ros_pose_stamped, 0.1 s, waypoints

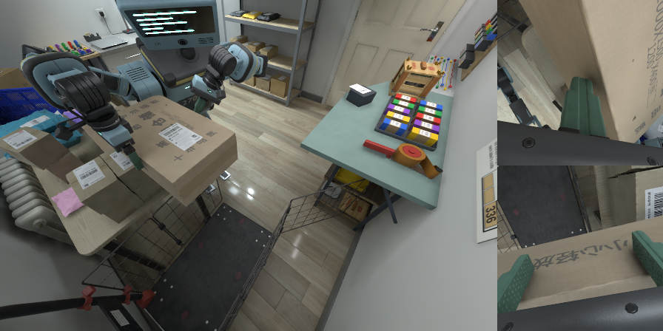R 489 -464 1094, -4 -7 -100, -99 -15 6, 104. L 444 -185 1101, -26 -56 -79, -37 -69 62, 0. Base. Camera 1017 -444 1490, -47 43 -77, 69 72 -2
right_pose: {position: {x: 0.4895, y: -0.4635, z: 1.0945}, orientation: {x: 0.760, y: -0.649, z: 0.006, w: 0.042}}
right_gripper: {position: 0.1041}
left_pose: {position: {x: 0.4440, y: -0.1845, z: 1.1013}, orientation: {x: 0.918, y: -0.224, z: -0.063, w: 0.321}}
left_gripper: {position: 0.0000}
base: {forward: 0.0000, left: 0.0000, turn_left: 0.000}

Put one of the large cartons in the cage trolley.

right_pose: {position: {x: 0.4876, y: -0.4505, z: 1.1016}, orientation: {x: 0.763, y: -0.645, z: 0.008, w: 0.042}}
right_gripper: {position: 0.1040}
left_pose: {position: {x: 0.4416, y: -0.1945, z: 1.1078}, orientation: {x: 0.910, y: -0.225, z: -0.057, w: 0.344}}
base: {forward: 0.0091, left: 0.0027, turn_left: 0.003}
